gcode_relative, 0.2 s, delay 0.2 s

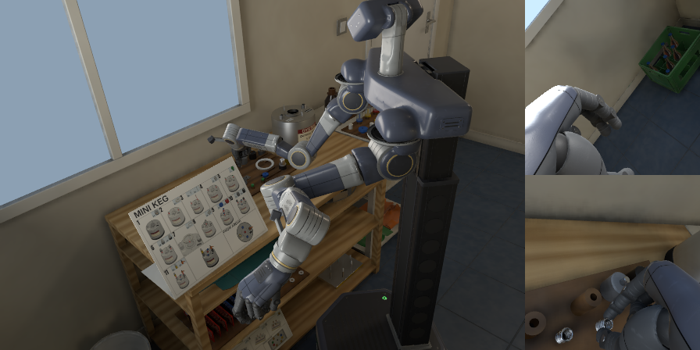R 514 -523 46, -1 -3 -100, -18 -98 4, 2, tips 15 34 124, 16 57 125, 7 44 66, -10 40 59, -21 40 53. L 445 502 257, 0 0 -100, -95 -33 0, 45, tips 15 -17 124, 24 -76 126, 7 -77 125, -10 -40 66, -21 -39 60. Base. Camera 406 1125 979, 1 -85 -52, -100 4 -8

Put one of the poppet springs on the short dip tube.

T1 G91 G1 X-27.4 Y-21.3 Z27.7 A-0.1 B0.0 C3.8 S0.0
T2 G91 G1 X0.0 Y0.0 Z0.0 A0.0 B0.0 C0.0 S44.4
